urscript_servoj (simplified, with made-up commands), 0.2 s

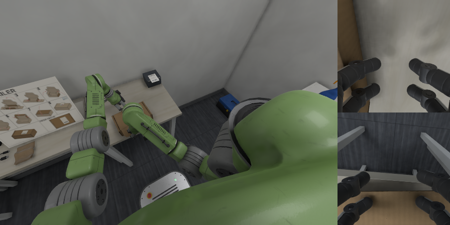R joints -30 -27 69 77 46 -137 -17, 435 -23 846, 20 1 -98, -12 99 -1, 56, tips 18 -36 146, 18 36 146, -18 36 146, -18 -36 146. L joints -11 40 28 30 158 109 -17, 679 18 838, 9 -25 -96, 99 11 7, 33, tips 19 26 146, 18 -24 146, -18 -25 147, -18 26 146. Torso joints 646. Base. Camera 97 -33 1481, 49 -26 -83, -46 -89 0
right: servoj([-0.5183, -0.4756, 1.2014, 1.3360, 0.8093, -2.3960, -0.3013])
right: rq_move(142)
right: set_thumb([0.018, -0.036, 0.146])
right: set_index([0.018, 0.036, 0.146])
right: set_middle([-0.018, 0.036, 0.146])
right: set_ring([-0.018, -0.036, 0.146])
left: servoj([-0.1989, 0.7007, 0.4864, 0.5271, 2.7604, 1.9059, -0.2954])
left: rq_move(188)
left: set_thumb([0.019, 0.026, 0.146])
left: set_index([0.018, -0.024, 0.146])
left: set_middle([-0.018, -0.025, 0.147])
left: set_ring([-0.018, 0.026, 0.146])
set_torso([0.646])
set_base([0.000, 0.000, 0.0000])

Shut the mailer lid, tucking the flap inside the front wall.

right: servoj([-0.5187, -0.4942, 1.1950, 1.3560, 0.8052, -2.3870, -0.3146])
right: rq_move(141)
right: set_middle([-0.018, 0.036, 0.147])
left: servoj([-0.1997, 0.6932, 0.4903, 0.5330, 2.7614, 1.9039, -0.2925])
left: rq_move(181)
left: set_index([0.018, -0.028, 0.147])
set_base([0.000, 0.000, 0.0001])
